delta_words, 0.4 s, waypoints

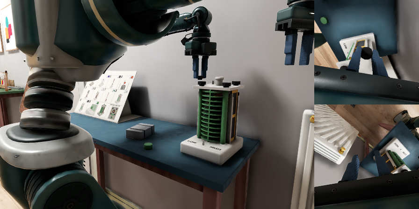R 356 -19 518, 0 100 0, -97 0 -25, 35. L 162 26 764, 0 100 0, 92 0 39, 24. Base. Camera 285, 0 18 98, 100 0 0

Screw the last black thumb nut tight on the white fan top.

R down 1 ccw 1 L right 41 up 9 near 27 ccw 19 close 23 B500500500
